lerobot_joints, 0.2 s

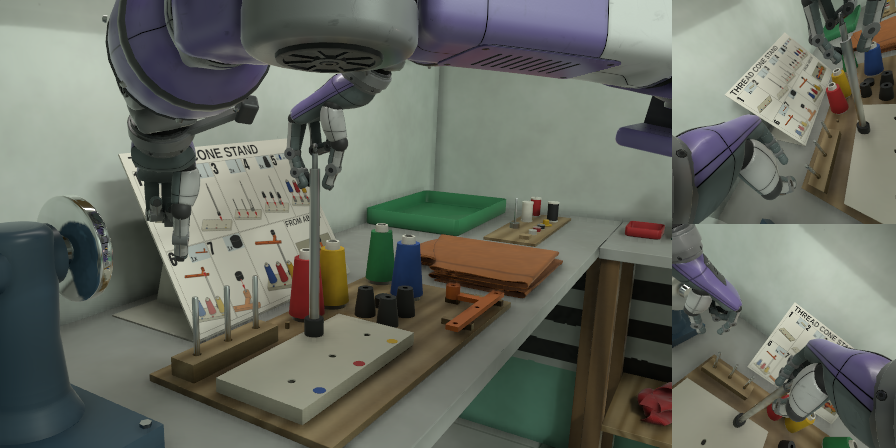R joints 129 8 -95 99 64 -85 91, 510 96 249, 1 -1 -100, 100 4 1, 18, tips 15 31 124, 24 63 126, 6 64 125, -10 41 61. L joints 128 62 -108 90 105 -45 -18, 576 273 184, 0 0 -100, -77 64 0, 10, tips 15 -29 124, 15 -64 125, 6 -43 75, -10 -40 66. Torso joints 417. Base. Camera 41 734 360, 55 -81 -21, -82 -57 1
{"right_j1.pos": 129.4, "right_j2.pos": 8.1, "right_j3.pos": -95.2, "right_j4.pos": 98.9, "right_j5.pos": 63.7, "right_j6.pos": -84.9, "right_j7.pos": 90.9, "right_grip.pos": 19, "right_thumb_x.pos": 14.6, "right_thumb_y.pos": 30.6, "right_thumb_z.pos": 124.4, "right_index_x.pos": 23.8, "right_index_y.pos": 63.5, "right_index_z.pos": 125.9, "right_middle_x.pos": 6.3, "right_middle_y.pos": 64.0, "right_middle_z.pos": 125.1, "right_ring_x.pos": -9.8, "right_ring_y.pos": 41.3, "right_ring_z.pos": 61.1, "left_j1.pos": 127.6, "left_j2.pos": 61.8, "left_j3.pos": -108.2, "left_j4.pos": 90.1, "left_j5.pos": 105.4, "left_j6.pos": -45.2, "left_j7.pos": -17.7, "left_grip.pos": 10, "left_thumb_x.pos": 14.6, "left_thumb_y.pos": -28.8, "left_thumb_z.pos": 124.0, "left_index_x.pos": 15.3, "left_index_y.pos": -63.9, "left_index_z.pos": 125.4, "left_middle_x.pos": 6.2, "left_middle_y.pos": -43.4, "left_middle_z.pos": 74.6, "left_ring_x.pos": -10.0, "left_ring_y.pos": -40.1, "left_ring_z.pos": 66.3, "t1.pos": 417.1, "forward.pos": 0.0, "left.pos": 0.0, "turn_left.pos": 0.0}

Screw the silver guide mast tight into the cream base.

{"right_j1.pos": 126.8, "right_j2.pos": 16.5, "right_j3.pos": -93.3, "right_j4.pos": 101.4, "right_j5.pos": 66.8, "right_j6.pos": -67.6, "right_j7.pos": 60.8, "right_grip.pos": 20, "right_thumb_x.pos": 14.3, "right_thumb_y.pos": 30.3, "right_thumb_z.pos": 124.4, "right_index_x.pos": 24.0, "right_index_y.pos": 63.3, "right_index_z.pos": 125.0, "right_middle_x.pos": 6.3, "right_middle_y.pos": 64.3, "right_middle_z.pos": 125.1, "right_ring_x.pos": -9.8, "right_ring_y.pos": 40.5, "right_ring_z.pos": 65.2, "left_j1.pos": 127.6, "left_j2.pos": 61.8, "left_j3.pos": -108.2, "left_j4.pos": 90.1, "left_j5.pos": 105.4, "left_j6.pos": -45.2, "left_j7.pos": -17.7, "left_grip.pos": 10, "left_thumb_x.pos": 14.4, "left_thumb_y.pos": -28.8, "left_thumb_z.pos": 123.9, "left_index_x.pos": 14.6, "left_index_y.pos": -64.0, "left_index_z.pos": 125.5, "left_middle_x.pos": 6.2, "left_middle_y.pos": -43.5, "left_middle_z.pos": 75.2, "left_ring_x.pos": -10.0, "left_ring_y.pos": -40.1, "left_ring_z.pos": 66.4, "t1.pos": 417.3, "forward.pos": -0.1, "left.pos": -0.1, "turn_left.pos": 0.0}
